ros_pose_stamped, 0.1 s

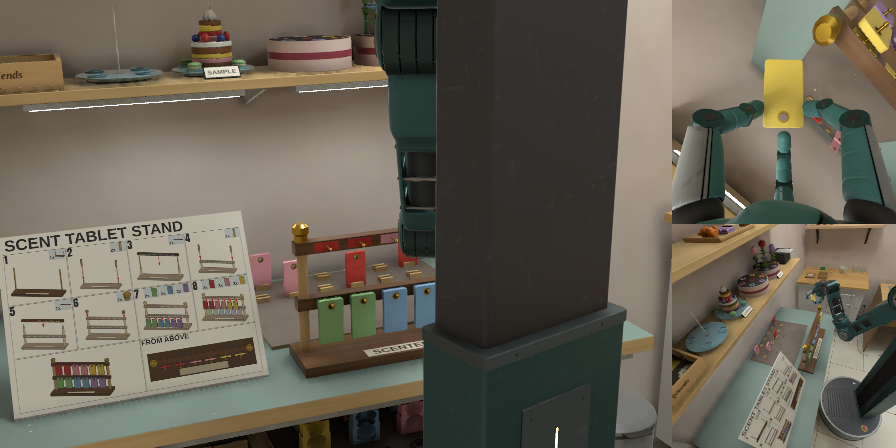R 397 -378 346, 46 -41 -79, 22 91 -34, 45, tips 0 -34 152, 28 16 152, -22 13 150. Base. Camera -776 693 667, 80 -52 -28, -55 -83 -3
pose: {position: {x: 0.3973, y: -0.3781, z: 0.3460}, orientation: {x: 0.064, y: 0.943, z: -0.199, w: 0.259}}
gripper: {position: 0.0447}
thumb: {thumb_x: 0.0000, thumb_y: -0.0341, thumb_z: 0.1521}
index: {index_x: 0.0285, index_y: 0.0164, index_z: 0.1522}
middle: {middle_x: -0.0217, middle_y: 0.0125, middle_z: 0.1496}
base: {forward: 0.0000, left: 0.0000, turn_left: 0.000}

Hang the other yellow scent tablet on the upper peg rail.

pose: {position: {x: 0.3449, y: -0.3630, z: 0.3428}, orientation: {x: 0.061, y: 0.944, z: -0.204, w: 0.251}}
gripper: {position: 0.0301}
thumb: {thumb_x: 0.0000, thumb_y: -0.0274, thumb_z: 0.1502}
index: {index_x: 0.0204, index_y: 0.0104, index_z: 0.1499}
middle: {middle_x: -0.0212, middle_y: 0.0127, middle_z: 0.1495}
